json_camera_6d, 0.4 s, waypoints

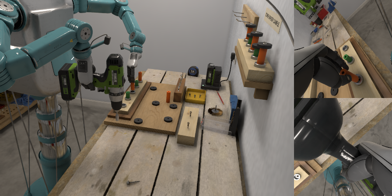R -204 -59 997, 7 29 96, -11 95 -28, 0, tips 15 58 109, 21 44 88, 5 37 78. L -79 -97 1368, -1 91 42, 10 -42 90, 12, tips 15 -34 124, 21 -60 125, 4 -61 125. Base. Camera 648, 3 -90 -44
{"right": {"position": [-0.204, -0.059, 0.997], "rotation": [0.991, 0.088, -0.098, -0.112, 0.953, -0.280], "gripper": 0.000, "thumb": [0.015, 0.058, 0.109], "index": [0.021, 0.044, 0.088], "middle": [0.005, 0.037, 0.078]}, "left": {"position": [-0.079, -0.097, 1.368], "rotation": [-0.995, -0.052, 0.088, 0.102, -0.422, 0.901], "gripper": 0.012, "thumb": [0.015, -0.034, 0.124], "index": [0.021, -0.060, 0.125], "middle": [0.004, -0.061, 0.125]}, "base": [0.000, 0.000, 0.000]}

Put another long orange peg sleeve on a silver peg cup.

{"right": {"position": [-0.204, -0.062, 0.995], "rotation": [0.992, 0.072, -0.105, -0.101, 0.948, -0.301], "gripper": 0.000, "thumb": [0.020, 0.090, 0.080], "index": [0.019, 0.033, 0.075], "middle": [0.006, 0.035, 0.069]}, "left": {"position": [-0.080, -0.083, 1.375], "rotation": [-0.995, -0.051, 0.089, 0.102, -0.422, 0.901], "gripper": 0.000, "thumb": [0.015, -0.043, 0.121], "index": [0.021, -0.055, 0.124], "middle": [0.004, -0.056, 0.123]}, "base": [0.000, 0.000, 0.000]}
